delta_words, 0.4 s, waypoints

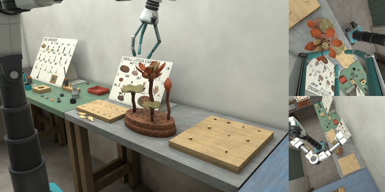R -23 188 1214, -27 96 7, -92 -27 29, 61, tips 0 -37 200, 32 18 200, -32 18 200. Base. Camera 543, -1 31 95, 100 4 0

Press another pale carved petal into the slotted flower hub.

R left 110 down 58 away 37 tipnear 3 cw 6 tipright 5 open 1t500500500i500500500m500500500 B500500500
